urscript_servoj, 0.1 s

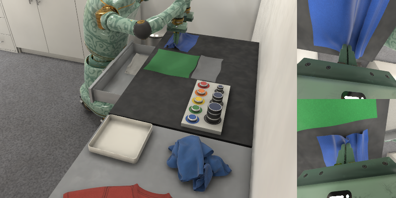R joints 120 31 -84 103 -125 121 -60, 560 -118 815, -1 -1 -100, -100 -1 1, 2. L joints 121 21 -85 98 137 -119 27, 560 59 815, 0 1 -100, -100 0 0, 2. Torso joints 80. Base. Camera 918 -1603 1553, -27 75 -61, 94 34 0
servoj([2.0941, 0.5478, -1.4707, 1.8000, -2.1746, 2.1111, -1.0406]) # right
rq_move(250) # right
servoj([2.1110, 0.3749, -1.4903, 1.7040, 2.3934, -2.0764, 0.4736]) # left
rq_move(251) # left
set_torso([0.080])
set_base([0.000, 0.000, 0.0000])

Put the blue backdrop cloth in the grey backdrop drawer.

servoj([2.1342, 0.5381, -1.4441, 1.7750, -2.1706, 2.1750, -1.0846]) # right
rq_move(242) # right
servoj([2.1711, 0.3683, -1.4887, 1.6814, 2.4672, -2.1041, 0.4807]) # left
rq_move(255) # left
